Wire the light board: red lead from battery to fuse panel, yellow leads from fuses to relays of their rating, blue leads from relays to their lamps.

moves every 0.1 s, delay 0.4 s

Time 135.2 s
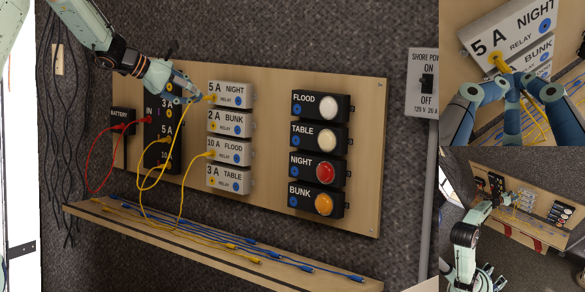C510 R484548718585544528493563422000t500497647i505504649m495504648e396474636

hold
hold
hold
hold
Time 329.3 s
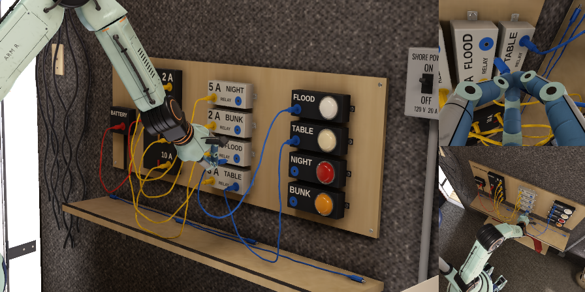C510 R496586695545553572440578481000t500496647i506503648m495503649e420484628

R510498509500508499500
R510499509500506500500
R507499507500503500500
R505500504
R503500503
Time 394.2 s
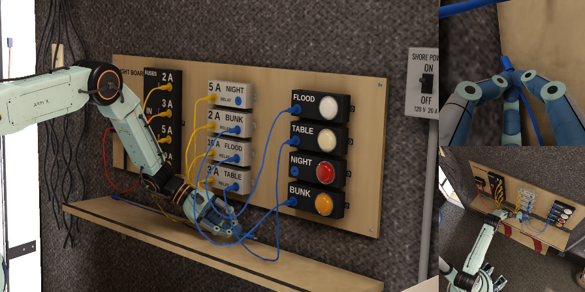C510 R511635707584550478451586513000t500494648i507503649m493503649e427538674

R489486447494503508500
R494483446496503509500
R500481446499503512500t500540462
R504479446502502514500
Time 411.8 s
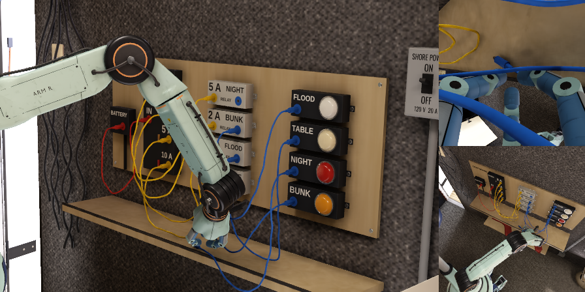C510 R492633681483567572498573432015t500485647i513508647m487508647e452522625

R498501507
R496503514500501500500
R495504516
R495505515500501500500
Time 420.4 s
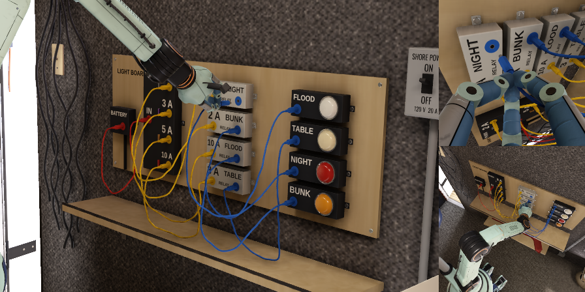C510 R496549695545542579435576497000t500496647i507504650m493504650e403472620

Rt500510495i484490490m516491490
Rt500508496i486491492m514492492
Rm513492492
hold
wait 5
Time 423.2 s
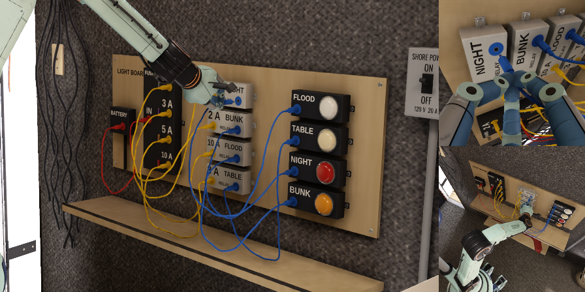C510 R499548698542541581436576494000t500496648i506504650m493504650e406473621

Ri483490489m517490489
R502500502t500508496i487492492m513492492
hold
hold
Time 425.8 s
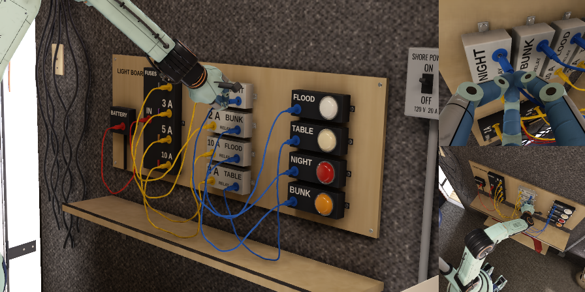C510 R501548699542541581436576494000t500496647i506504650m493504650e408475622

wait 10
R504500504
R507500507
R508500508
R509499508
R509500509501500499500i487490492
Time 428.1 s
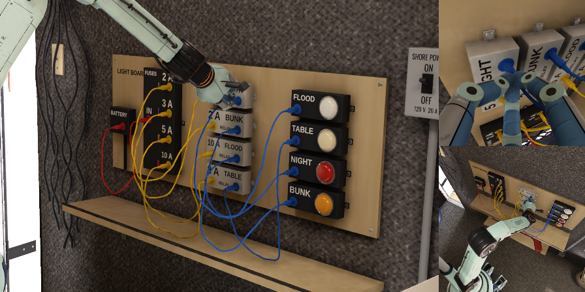C510 R505548703541541581436577494000t500496647i506505650m493505649e412477623

Rt500511494i483489489m516489489
Rt500512493i482488488m518489488
Rt500513493i481488487m519488488
Rt500514492i480487486m520488486
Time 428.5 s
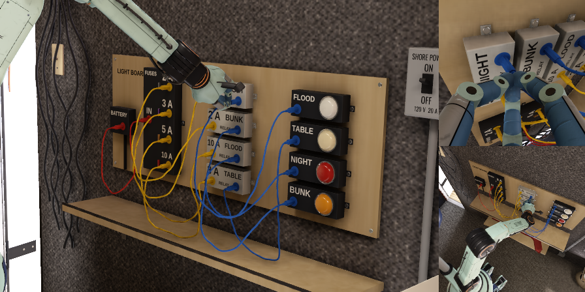C510 R503548701542540581436577495000t500495648i506505650m494505649e410476622

Ri479486485m521487486
Rt500515491i478486484m522486484
R499499499t500516491i477485483
Rt500517490i476485482m524485482
Rt500518489i475484480m525485481
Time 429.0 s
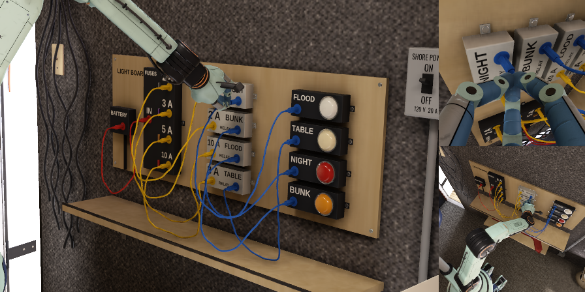C510 R502548701542540581436577495000t500496647i505505649m494504649e410476622

Ri474484480m526484480
Rt500519488i473483478m527484479
Rt500520488i472482478m527483478
Rt500520487i471482476m528483477
Rt500521486i470481475m529482475
Rt500522486i469481474m530482475
Rt500522485i469480472m531481473
Rt500523484i468480471m532480472
Rt500524484i467479470m532480471
Rt500524483i466479469m533480470
Rt500525483i466478468m534479469
Rt500526482i465478467m535479468
Rt500526481i464478465m535478466
Rt500527480i463477464m536478465
Rt500528480i463477463m537477464
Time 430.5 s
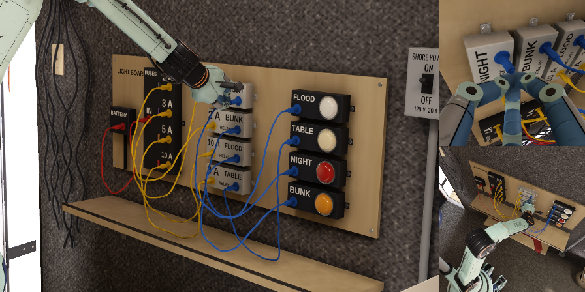C510 R502548700542540581436577494000t500498646i505505649m495505649e409475622

Rt500528479i462476461m537477462
Rt500529478i462476460m538477461
Ri461476459m539476460
Rt500530477i460475458m539476459
Rt500530476i460475456m540475457
Rt500531475i459474455m540475456
Rt500532475i459474454m541475455
Rt500532474i458474452m541474453
Ri458474451m542474452
Rt500533473i457473450m542474451
Rt500534472i457473448m543474449
Rt500534471i456473447m543473448
Rt500534470i456472445m544473446
Rt500535470i456472444m544473445
Rt500535469i455472443m544472444
Rt500536468i455472441m545472442
Ri455471440m545472441
Rt500536467i454471439m545472440
Rt500537466i454471437m546472438
Rt500537465i454471436m546471437
Rt500537465i454471435m546471436
hold
Rt500537465
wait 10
Rt500536466i454471436m546471437
Rt500523479i464476458m536477459
Rt500495496i490491485m509492486
Rt500475501i521509497m480510497
Rt500471502i524513499m477513499
Ri522513502
hold
hold
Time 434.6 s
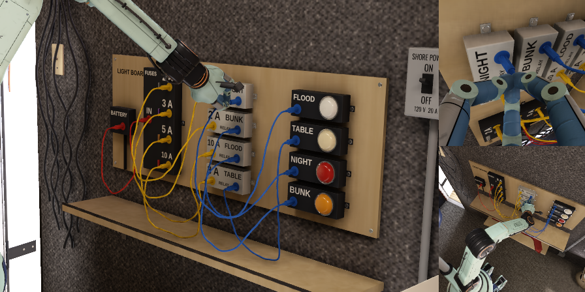C510 R502548700542540581436577494000t500494644i506503646m494503646e409475622

hold
R499500499
R497500496
R491497489
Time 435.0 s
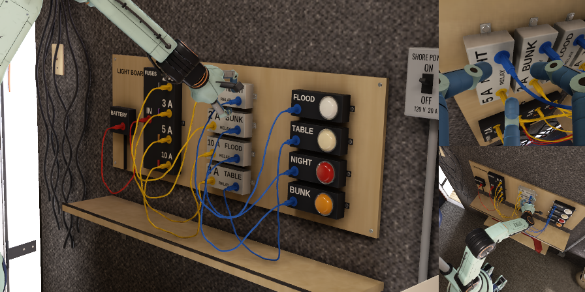C510 R502548700542540581436577494048t500467646i528516646m472516646e409475622

R485495482
R478496477503500503500
R473498474505500505500
R472500472506500506500
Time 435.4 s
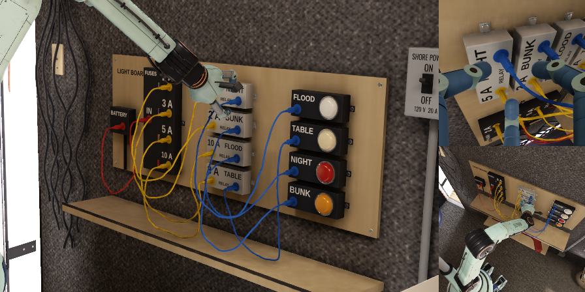C510 R501548699542540581436577494050t500467646i529516646m472516646e409475622

R471500472506500506500
R471500472506499507500
R470500472507499507500
R471501473507500506500
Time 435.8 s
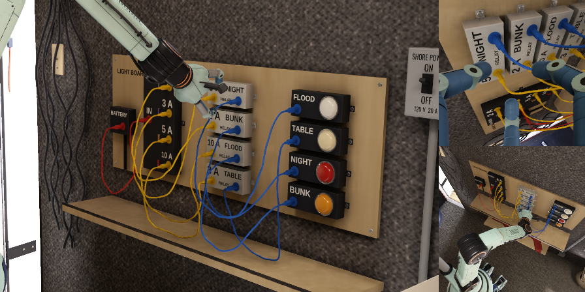C510 R491547689540538583433574498050t500467646i529516646m472516646e401471617

R473501475506500506500
R484500484
R494500494
hold
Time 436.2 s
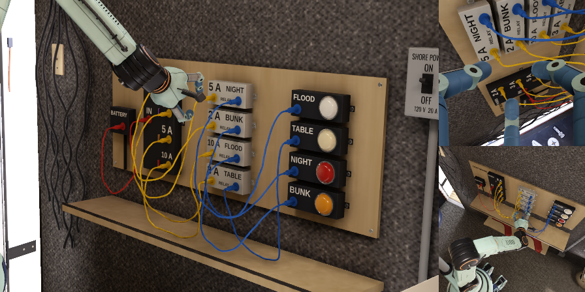C510 R479547676537534587426567505050t500467646i529516646m472516646e393468613

hold
hold
hold
R499498496t500511500i490494500m510494500
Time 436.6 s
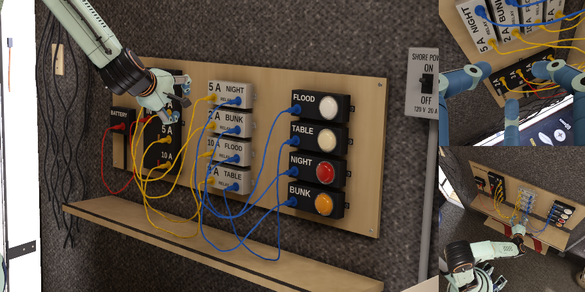C510 R473547671535532588423564508050t500467646i529516646m472516646e389466612

R498494492499500499500
R503489489497500497500t500512500i490494500m510494500
R512484486496501495500t500509500i492496500m507496500
R527480485493501492500t500511496i486492494m514492494
R539480485490502489500t500504500i496498500m504498500
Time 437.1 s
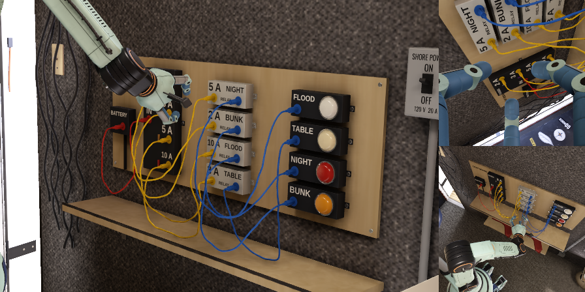C510 R473546670535532588423564508047t500468646i527516646m473516646e389466611

R548484487488502486500t500507497i491495496m509495496
R551489489487503484500t500518490i478488485m522488485
R551497492486503484500t500504498i494497497m506497497
R551503495486503484500t500511494i485491490m515491490
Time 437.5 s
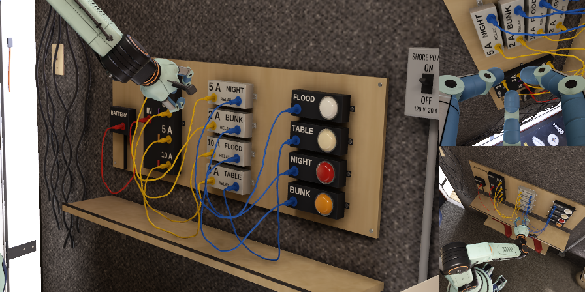C510 R478540664538535586428570504018t500483646i515509646m485509646e386466611

R551510498487503484500t500493504i506504504m494504504
R550515500487503485500t500495503i504503503m496503503
R545518502489503487500t500494504i508505505m492505505
R538520505491503489500i505503503m495503503
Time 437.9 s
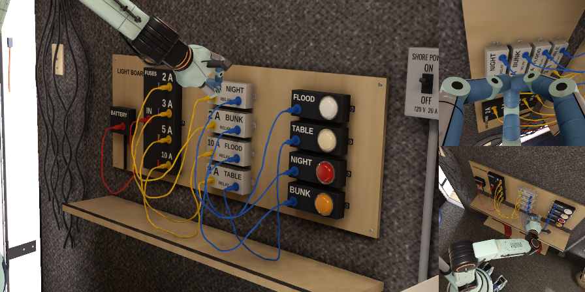C510 R500535660549540577445583491000t500492642i506503641m494503641e394468611

R529519508494502492500
R521516508496501495500
R511509506
hold
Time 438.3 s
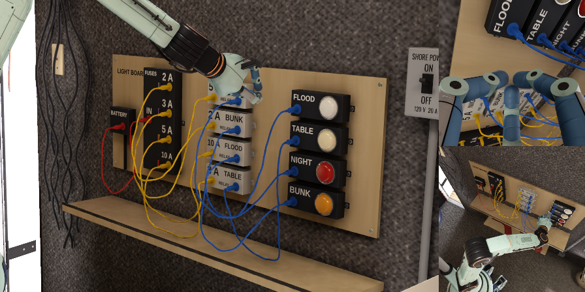C510 R521541659561542568464590477008t500487645i510505645m490506645e408473612

hold
hold
R507504506
R513507511
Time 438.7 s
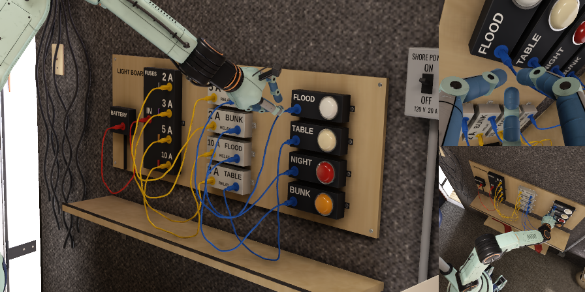C510 R531547662565541564471591471014t500485647i513507647m487507647e416478614

R513507512
R508505508
R504502504500501499500
hold
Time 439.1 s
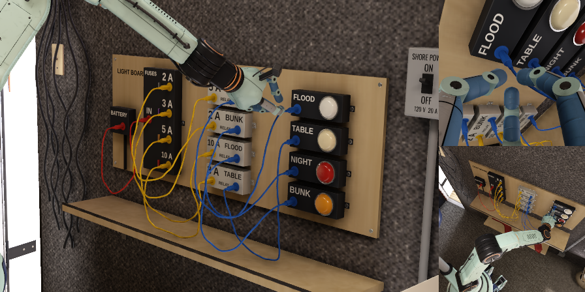C510 R532547663565541564471591472014t500485647i513507647m487507647e417478615

R500500500500500500500
hold
hold
Rt500505500i495498500m504498500
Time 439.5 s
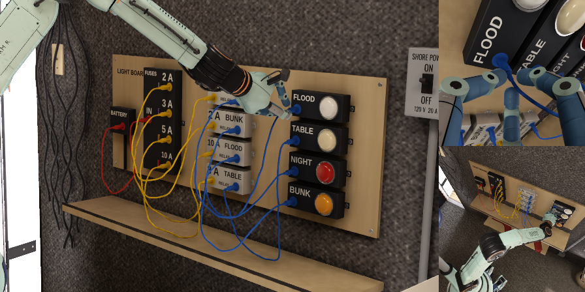C510 R536549667565541564471591472014t500485647i513507647m487507647e421481616

hold
Rt500506500i495497500m505498500
Rt500505500i495497500m505497500
Rt500505500i495497500m505497500
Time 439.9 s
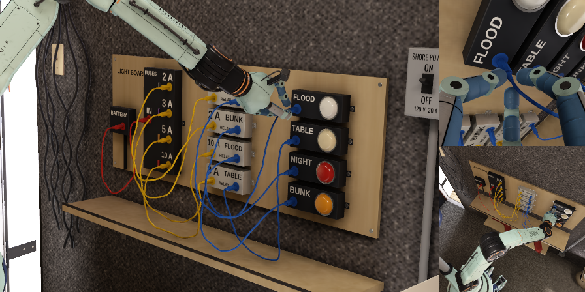C510 R536549667565541564471591472014t500485647i513507647m487507647e421481616

Rt500505499i494497499m506497499
Rt500506500i493496499m507496499
Rt500506499i492496498m503498498
Rt500503498i495497497m505497497
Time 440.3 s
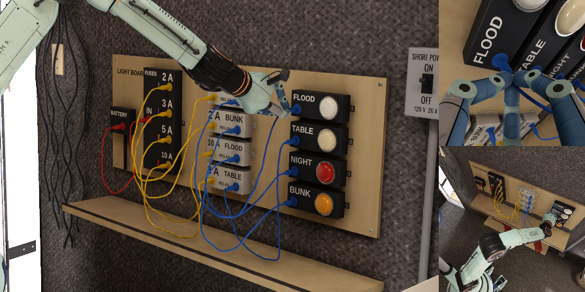C510 R536549667565541564471591472003t500492647i508505648m491505648e421481616

Rt500507496i489494494m511493494
Rt500508496i488492493m514492494
hold
Rm513493493
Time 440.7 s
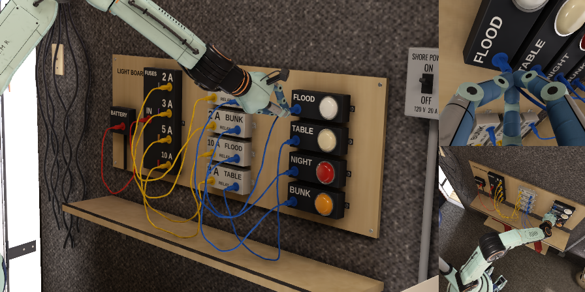C510 R535549667565541564471591472000t500495648i507504649m491505649e421481616

hold
hold
R502500503t500518489i476486482m525486482
R504499504t500531476i461477461m539477462
R506499505t500540462i454473437m547472438
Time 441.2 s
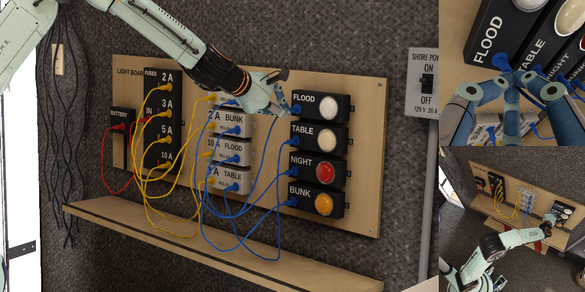C510 R535549667565541564471591471000t500495648i507504649m492505649e421481616

R507499507t500540462i454472437m547472438
R507500507t500538464m544473440
R508501508
hold
hold
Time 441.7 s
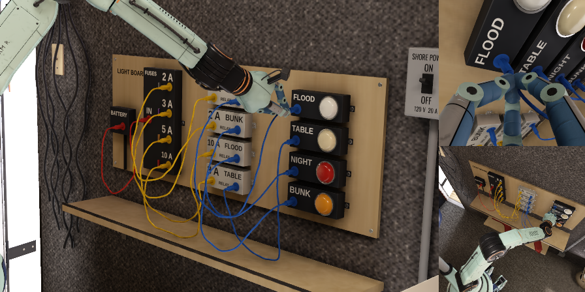C510 R536549667565541564471591472000t500498646i504506648m495504647e421481616

R503502504
R499502501
R498502499
R497501498
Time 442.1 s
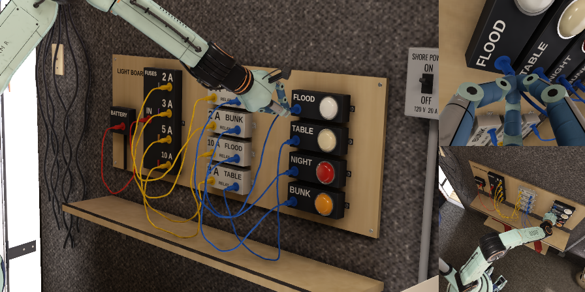C510 R537549667565541564471591471000t500499645i503508648m494505647e421482617

R498501498
hold
hold
hold
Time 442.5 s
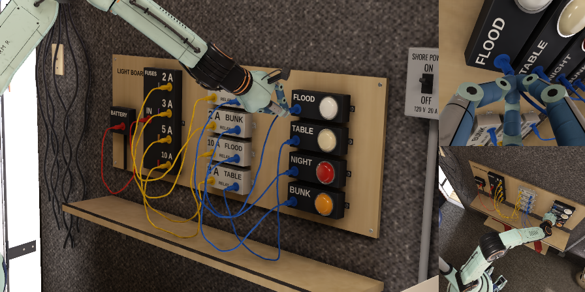C510 R536549667565541564471591471000t500499645i503507648m494504648e421481616

R500500500t500532471i459472446m543475448
R501500501t500510489i478483476m523486477
Rt500480500i510502495m491505496
R498499497t500471501i525510498m478513499
R490496490t500473503i528514500m475517501
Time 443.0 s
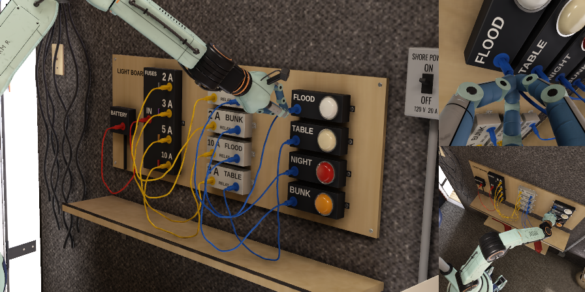C510 R536549667565540564471591472000t500499645i503507648m494504648e421481616

R482493483
R476495478i509505501m492505501
R473499475i501500501m499500501
R472500473i498499501
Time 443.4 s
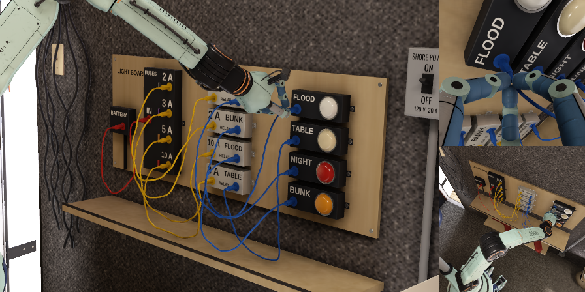C510 R536549667565541564471591471012t500484645i510507644m488506644e421481616

R471500472
R470500472m501499500
R471500473
R471500473
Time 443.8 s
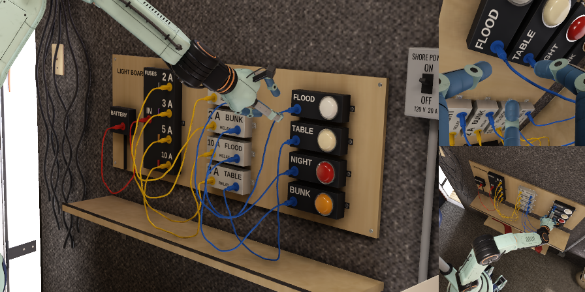C510 R526547658566540564471591472053t500467647i531518646m470518647e413476613

R473500474
R483500484
R494500495
hold
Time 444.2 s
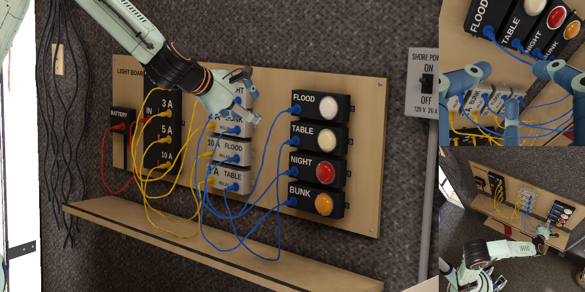C510 R514547646566540564471592472051t500467647i529517647m471517647e403471610

R501500500
hold
hold
hold
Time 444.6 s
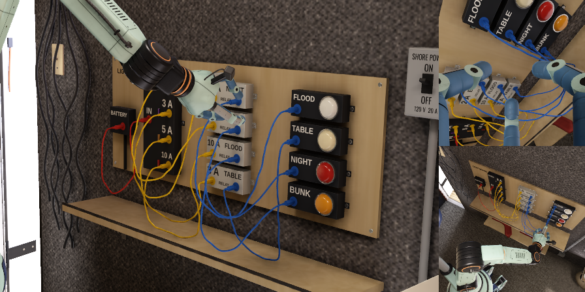C510 R506547639566540564471591472051t500467647i529517647m471517647e398469609

hold
hold
hold
hold
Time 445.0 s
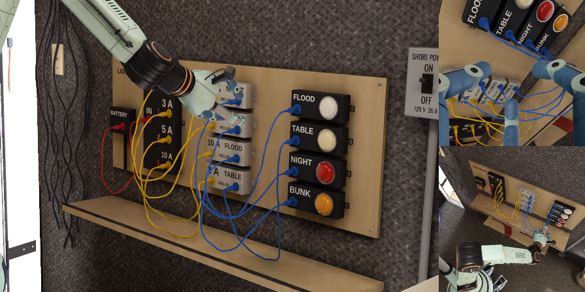C510 R506547638565541564471591471051t500467647i529517647m471517647e398469609

hold
hold
hold
hold
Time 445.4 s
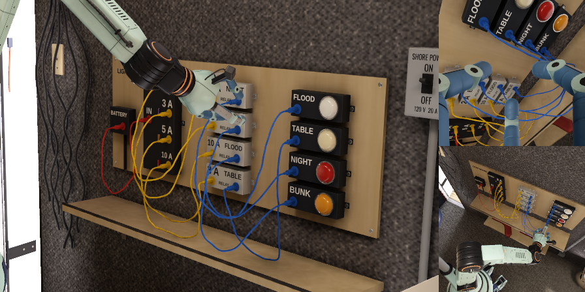C510 R506547639565541564471591471051t500467647i529517647m471517647e398469609

done
